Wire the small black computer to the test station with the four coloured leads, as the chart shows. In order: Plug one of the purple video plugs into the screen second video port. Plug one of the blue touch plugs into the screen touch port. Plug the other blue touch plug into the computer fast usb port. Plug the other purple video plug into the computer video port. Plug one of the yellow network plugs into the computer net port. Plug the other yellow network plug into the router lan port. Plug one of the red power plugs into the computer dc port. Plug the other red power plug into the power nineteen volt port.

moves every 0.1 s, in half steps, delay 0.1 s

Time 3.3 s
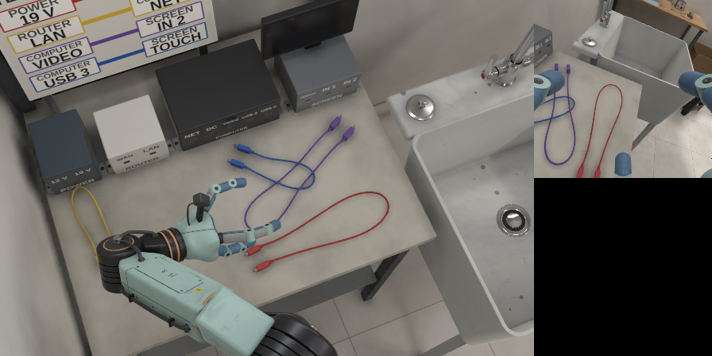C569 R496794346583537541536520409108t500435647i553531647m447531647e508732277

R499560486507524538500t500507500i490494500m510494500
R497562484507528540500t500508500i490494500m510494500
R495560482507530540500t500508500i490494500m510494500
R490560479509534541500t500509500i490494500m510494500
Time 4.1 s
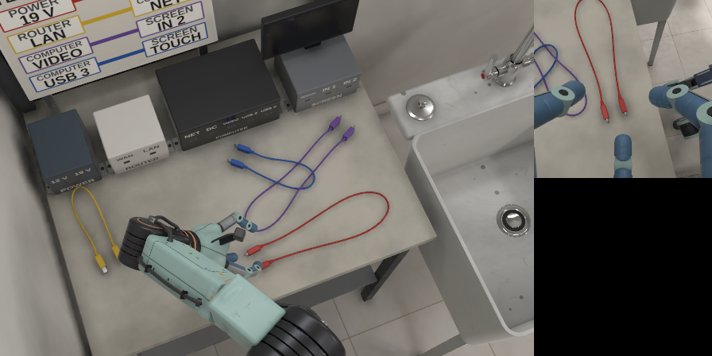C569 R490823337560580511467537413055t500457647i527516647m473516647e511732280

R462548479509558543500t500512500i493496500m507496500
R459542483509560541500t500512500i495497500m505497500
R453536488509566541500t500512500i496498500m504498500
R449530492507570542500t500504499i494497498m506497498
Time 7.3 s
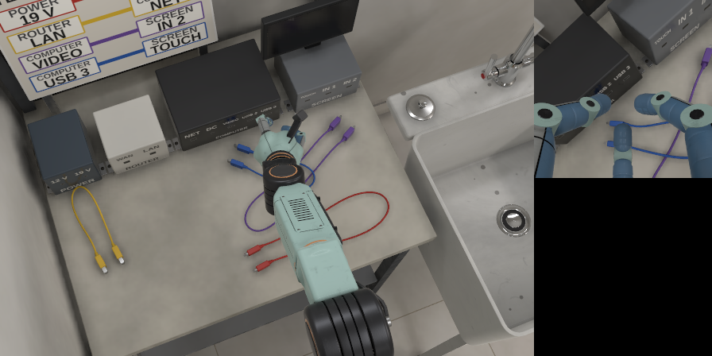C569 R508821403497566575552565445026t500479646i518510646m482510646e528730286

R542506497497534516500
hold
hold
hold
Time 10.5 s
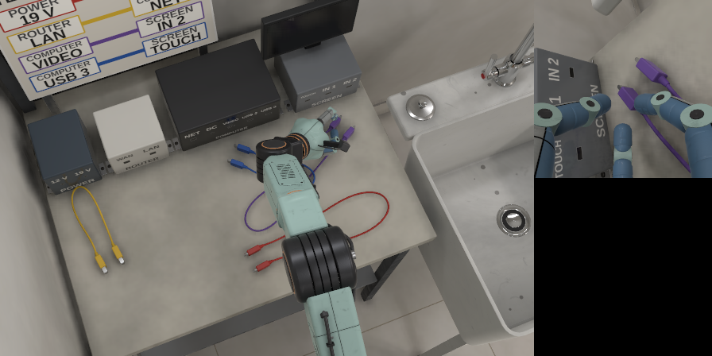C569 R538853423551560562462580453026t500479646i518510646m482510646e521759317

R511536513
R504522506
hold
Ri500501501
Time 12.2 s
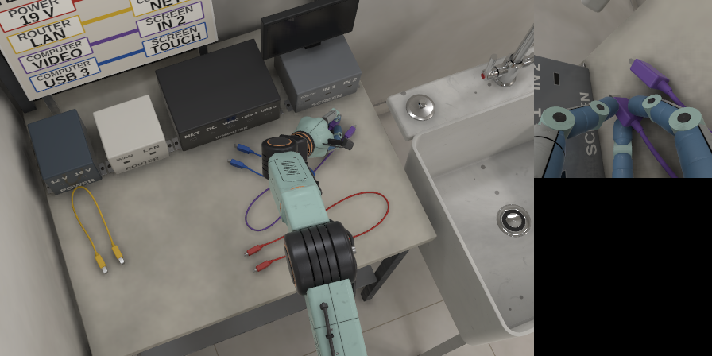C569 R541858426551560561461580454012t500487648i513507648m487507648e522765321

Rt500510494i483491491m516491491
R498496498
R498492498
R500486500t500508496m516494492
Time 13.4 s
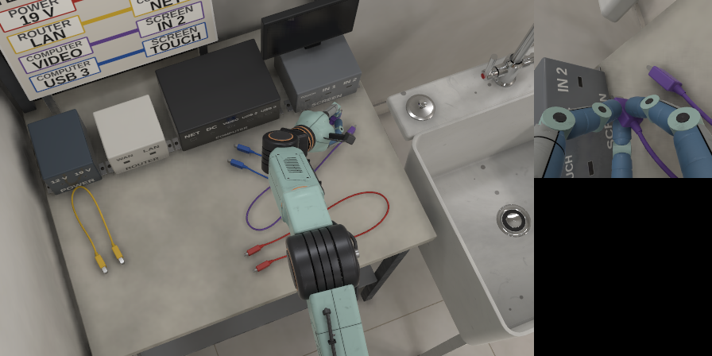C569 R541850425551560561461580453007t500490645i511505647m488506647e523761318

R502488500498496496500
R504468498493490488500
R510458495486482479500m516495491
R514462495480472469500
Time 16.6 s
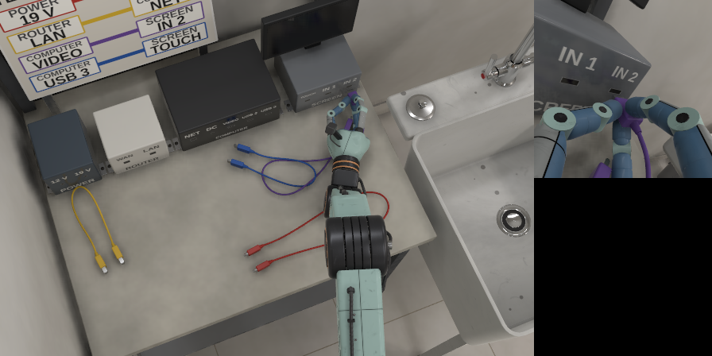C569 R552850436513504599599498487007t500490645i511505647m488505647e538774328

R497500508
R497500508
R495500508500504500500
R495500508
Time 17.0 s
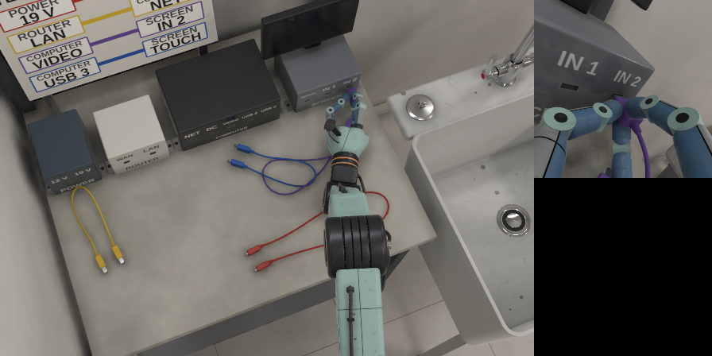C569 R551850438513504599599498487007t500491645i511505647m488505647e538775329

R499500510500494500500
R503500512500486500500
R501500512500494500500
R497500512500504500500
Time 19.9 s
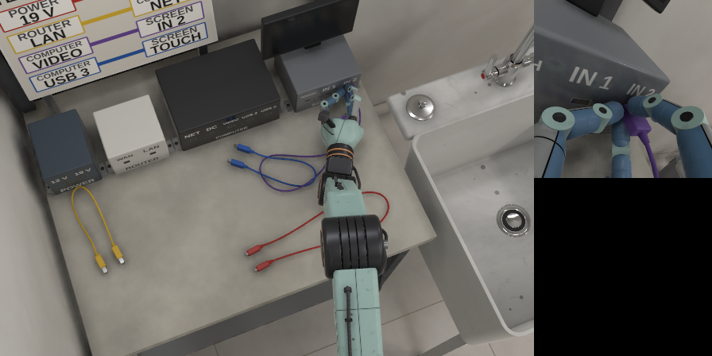C569 R548851441513509599599496488012t500490643i514507647m485507647e536774328

R497496482492500497500t500490503m500502500
R498494472486500495500t500492503
R497492466481500493500t500496501i501501500m499501500
R498482474477500492500t500499500
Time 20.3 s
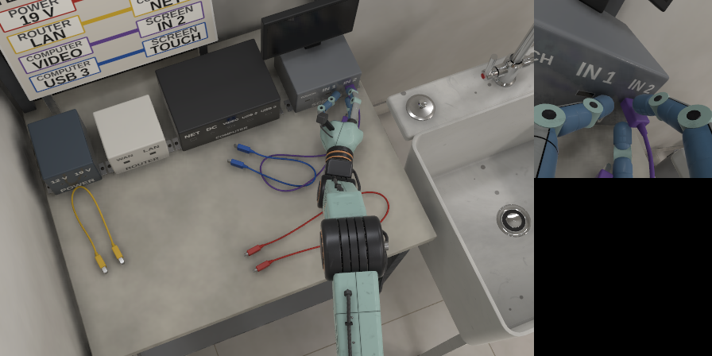C569 R548850437513515598599492488022t500481646i516509646m484509647e536770326

R499470482473500490500
R503448482469500488500
R506424475469500488500
R511416465479500492500
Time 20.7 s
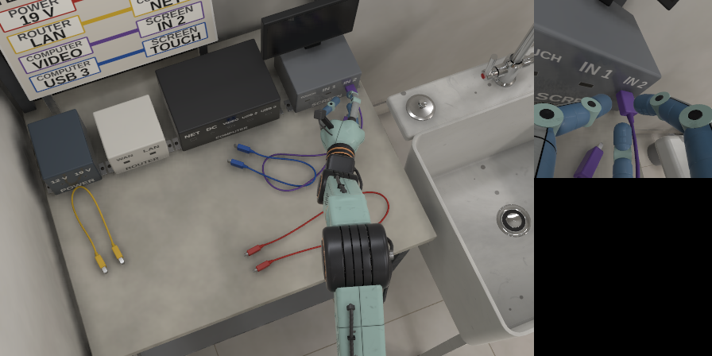C569 R547844432515532594598483491024t500480646i517510646m482510647e535756318

R515414459490500497500
R517418459
R517432461496502502500
R512484469483508513500
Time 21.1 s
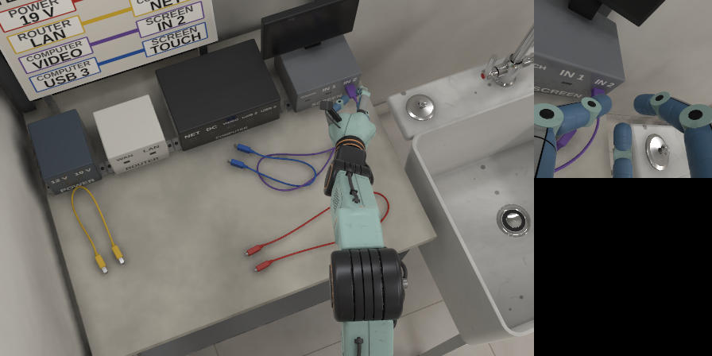C569 R550826424516541590597479493024t500480646i517510646m482510647e536741304

R502534478470512526500
R486560479463514539500
R470564472458514549500
R443552466454508558500
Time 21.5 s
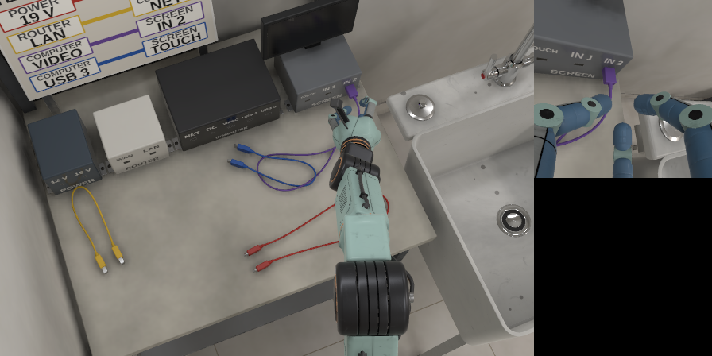C569 R550830417513559579599495488024t500480646i517510646m482510647e537738300

R419538464453504566500
R395510466457498573500
R383486467460494577500
R385458471468488575500
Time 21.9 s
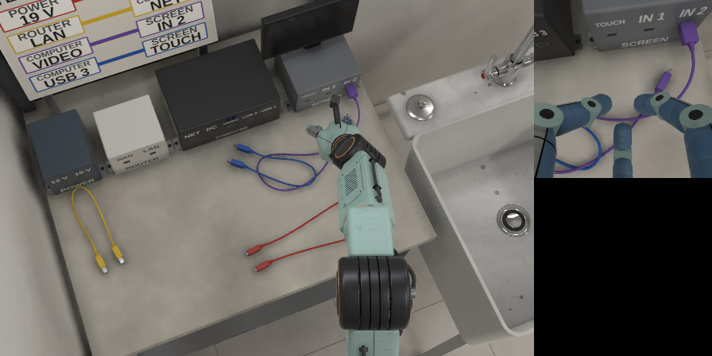C569 R532838409481581556591536479024t500480646i517510646m482510647e538739302

R396440476475484568500
R412430479483484561500
R431438483488486551500
R458496497492490533500
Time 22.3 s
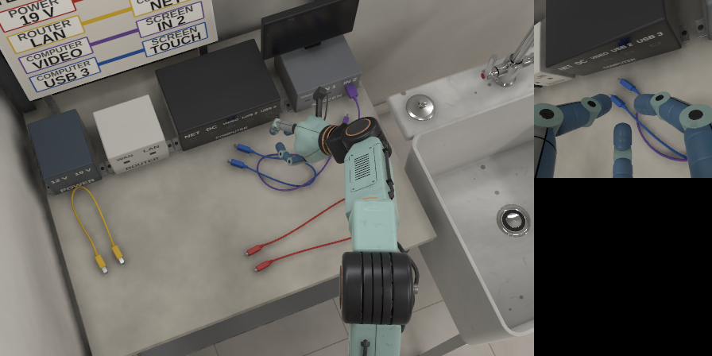C569 R508826403437569537565572476024t500480646i517510646m482510647e540741304

R483562511
R493596517
R495600514
R495586512
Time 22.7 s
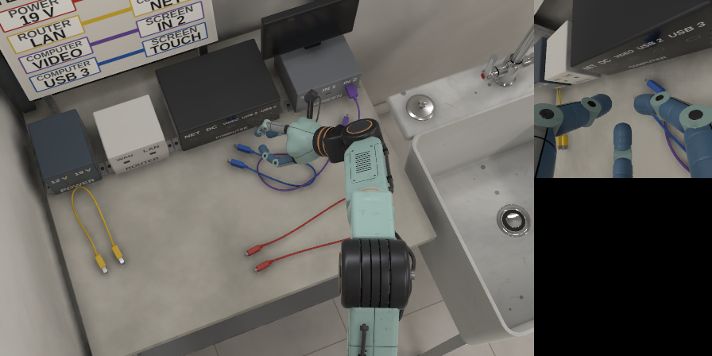C569 R502834404427560532555580476024t500480646i517510646m482510647e540748312

R497566510
R498538506
hold
R500502498
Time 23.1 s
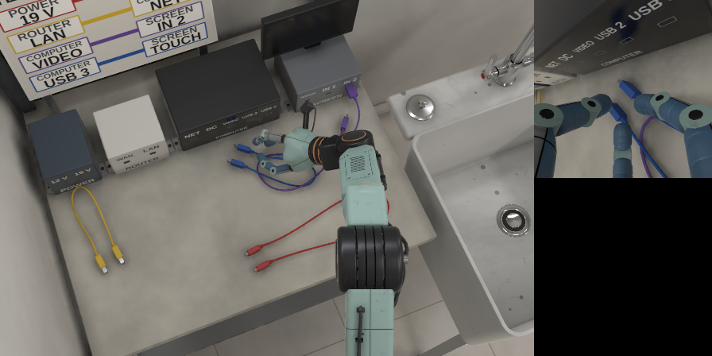C569 R501848406427560532555580476024t500480646i517510646m482510647e540757318

hold
R498502502
R484510507500496500500
R469522512500492500500
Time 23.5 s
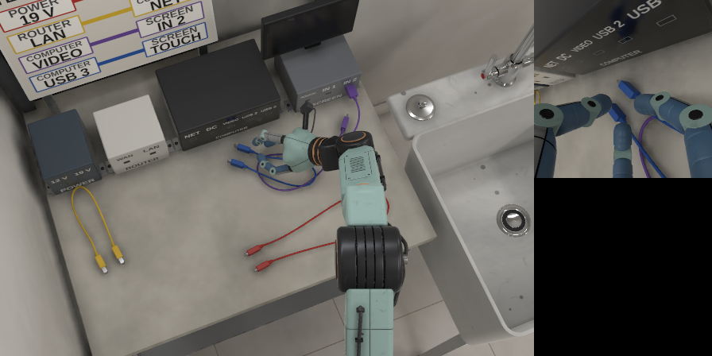C569 R500849406427560532555580476024t500480646i517510646m482510647e540757319

R459530515500490500500
R461534515500492500500
R475534510502496500500
R486532505
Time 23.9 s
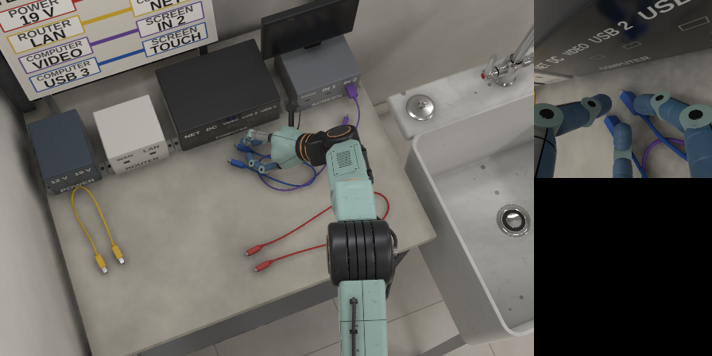C569 R493855409425560527557580479024t500480646i517510646m482510647e537764323

R494520502500500500500
hold
Ri501502501m500503501
Ri501503501
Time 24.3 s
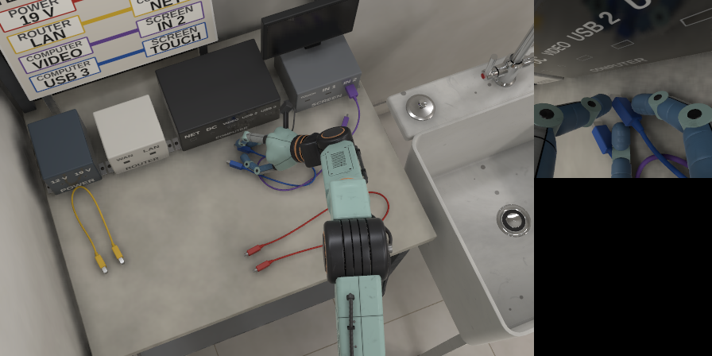C569 R491859410425560527557580480023t500480646i517508646m483508646e537767325

Rt500505500i497500501m504501501
R500498500m504500501
R500496500i496500501m505500500
R502496500t500505500i496499500m505498500
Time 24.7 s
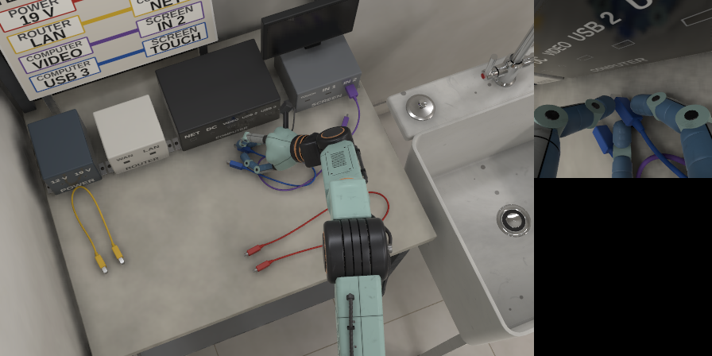C569 R491858410425560527557580480017t500484646i515508647m486508647e536767325

R504500500t500505500i495498500m505497500
Ri495497500m504497500
Rt500505500i500500499m500500499
Rt500505500i500501499m500501499
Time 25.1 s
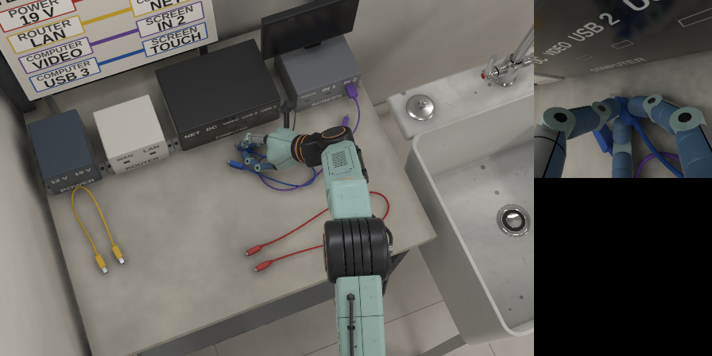C569 R492858410425560527557580480010t500489646i512506648m488506648e537767325

Rt500503500
Rt500502498i491496497m509496497
R500500500t500505496i486492494m514492494
R500496500t500509494i483490491m517491491
R500488500i484492491
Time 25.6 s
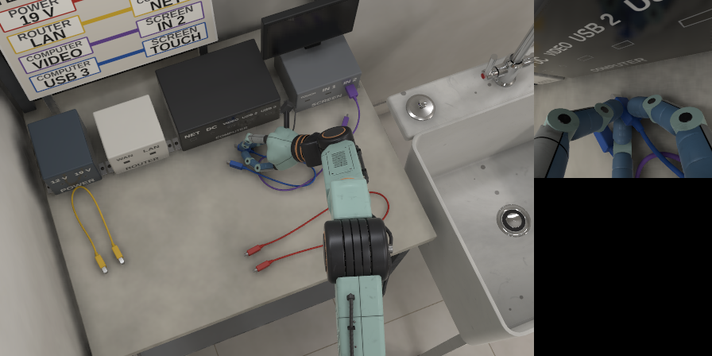C569 R492858410425560527557580480007t500491646i512506647m489505647e537767325

R500482500m516494491
R500476500i484494491
R500470500t500507496
R500470500
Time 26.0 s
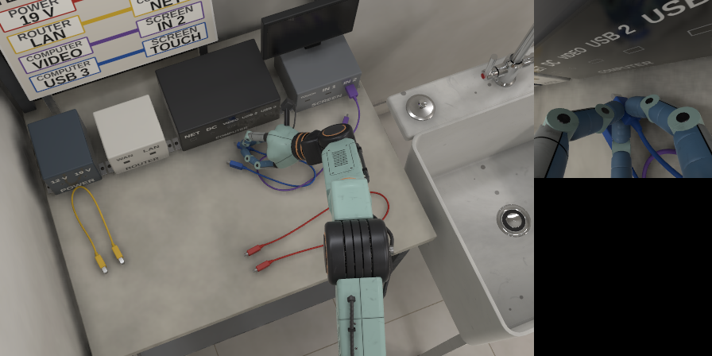C569 R492854410425560527557580480005t500492645i511505647m489504647e537765323

R500482500
hold
R500500500
hold
R500496500
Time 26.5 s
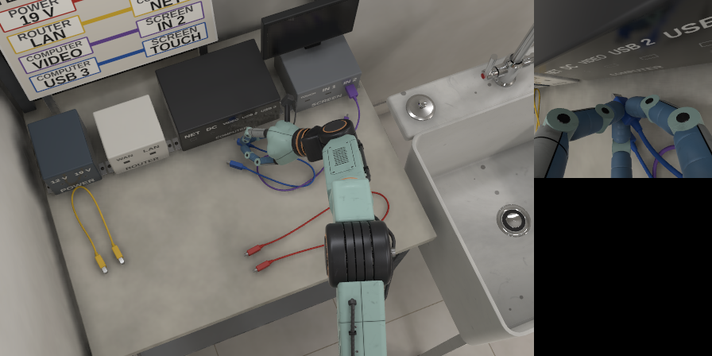C569 R492850410425560527557580480005t500493645i511505647m489504647e537762322

R502478498m517495491
R504456494
R505436484
R508424475
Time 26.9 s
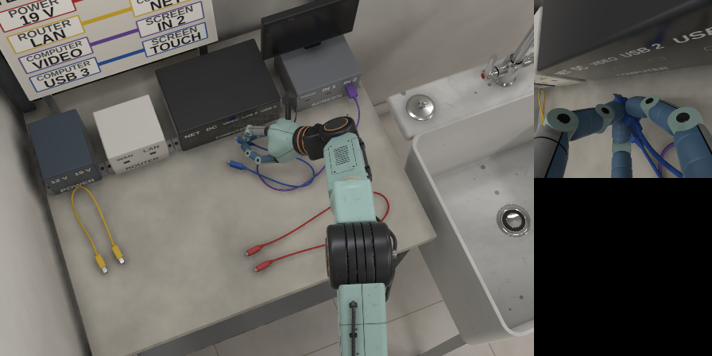C569 R492845409425560527557580480005t500493645i511505647m490504647e537759320

R512416471500500500500t500506497i483495491
R514414469
R512418469
R514430473500502496500
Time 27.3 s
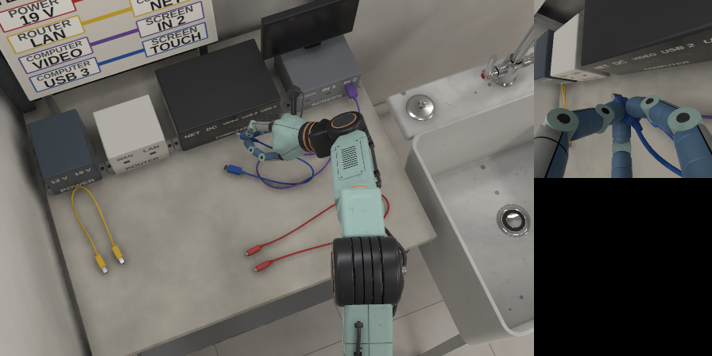C569 R494828403425560527557580480005t500493645i511505647m490504647e538747310

R530494496503512482500
R548562520507522463500
R563594533512528451500
R577592534518530444500
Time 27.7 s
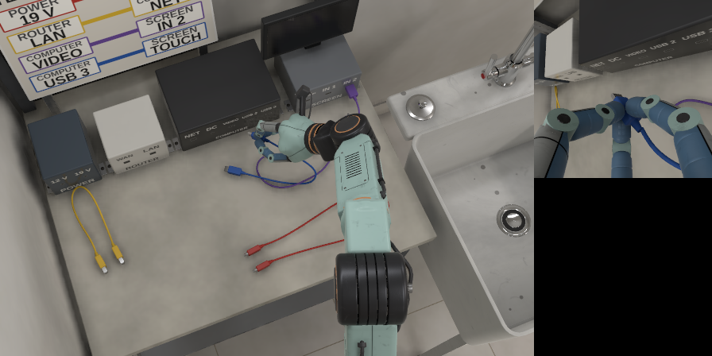C569 R501826402437569535565572476004t500493645i511505647m490504647e537741304

R593576533527530438500
R597560531533530435500m518496490
R572530523530522450500t500505497i483495491
R541506515524512466500
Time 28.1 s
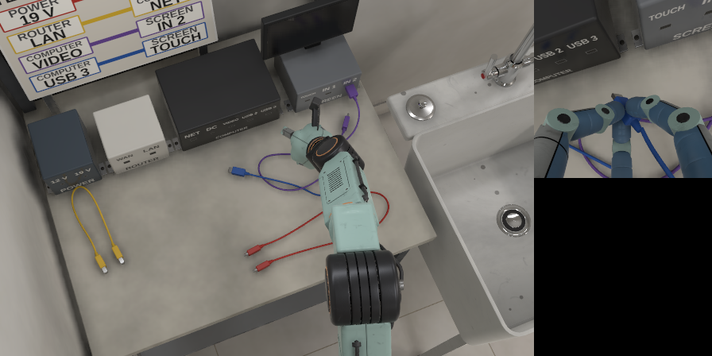C569 R521843410480579558585544470004t500493645i511505647m490504647e534742304

R535500507518508473500t500505498
R531498506518506475500
R529498508518506477500
R529494510522506476500
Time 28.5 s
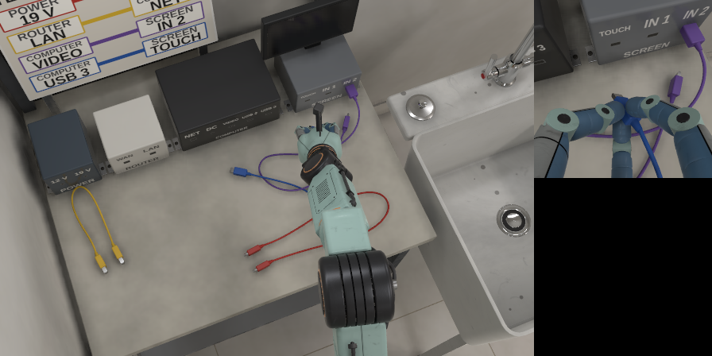C569 R530843413501571570591529469004t500493645i511505647m490505647e532741304

R531472510535504465500
R527446510551502454500
R510428503557500456500
R492422497555496462500t500504498i483495491
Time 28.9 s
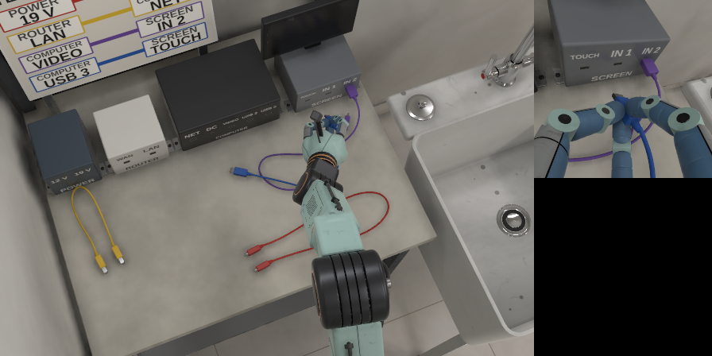C569 R537837416519548585595513472004t500493645i511506647m490505647e530742304

R477424488550492470500
R471440484544490477500
R479500494529494488500
R488564507m519496490
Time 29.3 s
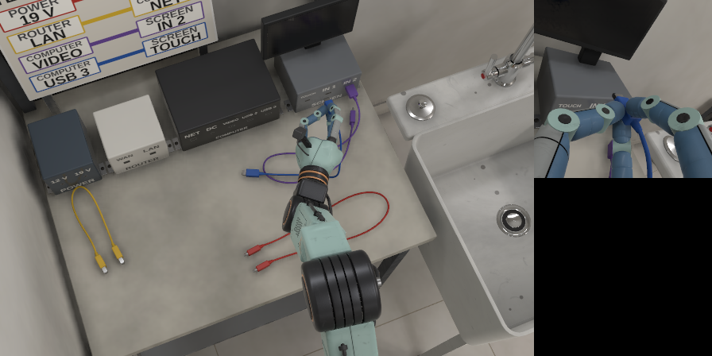C569 R533820414521509597598499479005t500493645i511506647m490505647e527742304

R493596517502500498500
R495600518
R492594523
R488584531
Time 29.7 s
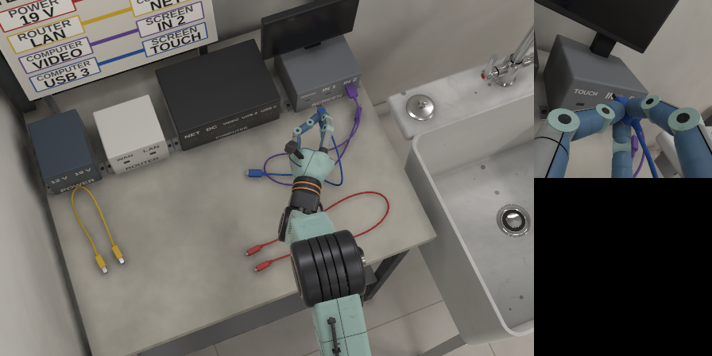C569 R531837416520504598598498480004t500493645i511506647m490505647e524757316

R487560535
R487534535t500503498
R490514521
Rm519496489
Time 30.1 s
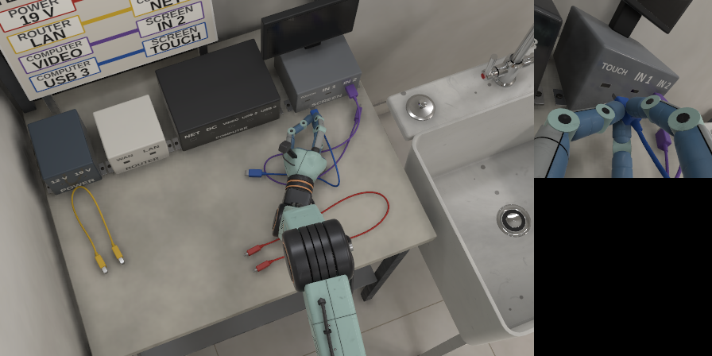C569 R529850424520504598598498480005t500493645i511506647m490505647e521770324

R500500500
hold
hold
Rt500503499
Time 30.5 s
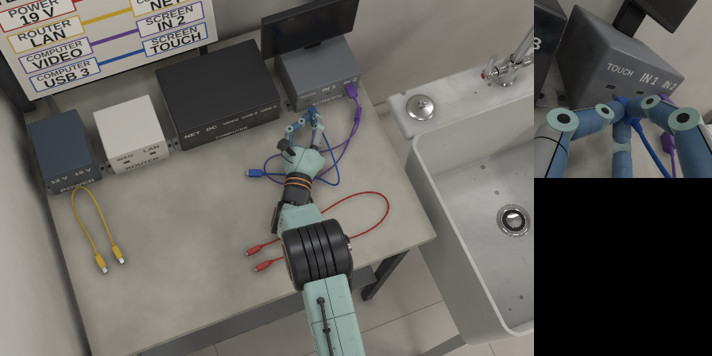C569 R528851425520504598598498480005t500493645i511506647m490505647e521771324

hold
R498500502500498500500t500505498i480494489m521495488
R497502508502494502500i479494488
R497502512502492502500m522495487
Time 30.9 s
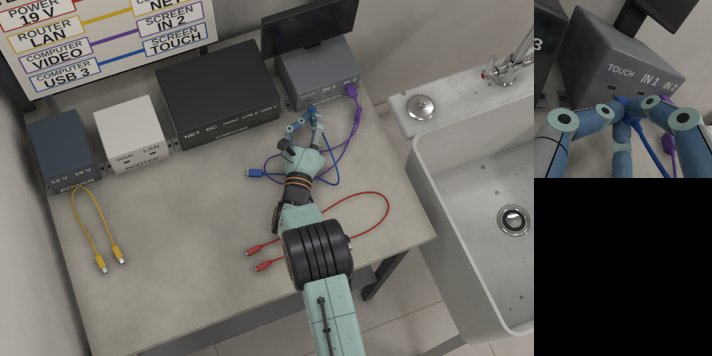C569 R528851425519504598598498481004t500493645i511506647m490505647e521771324

R497500510
R499498508
R497500508
R497500510500502500500
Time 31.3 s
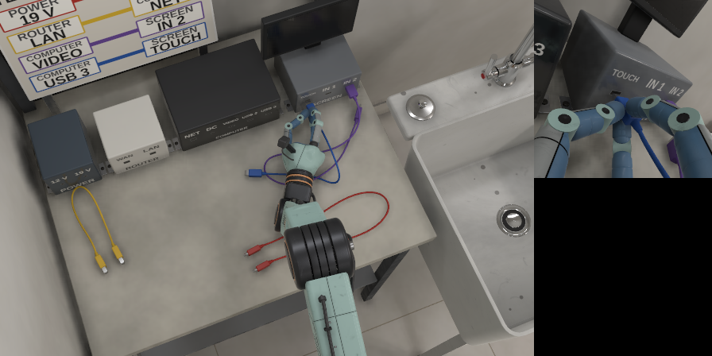C569 R527851427516503599599499484004t500493645i511506647m490505647e522772325

R495500508500504500500
R497500508500500500500
R501500510500490500500m522495487
R503500510500488500500
